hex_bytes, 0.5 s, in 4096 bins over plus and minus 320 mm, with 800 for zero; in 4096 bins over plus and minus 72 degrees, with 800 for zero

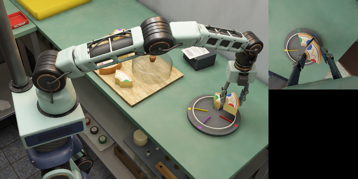R 407 949 884, 1 100 -1, 100 -1 -4, 57. Base. Camera 1054, 1 71 70, 100 -1 0

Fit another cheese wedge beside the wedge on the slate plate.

81080985D8008007E7A00800800800
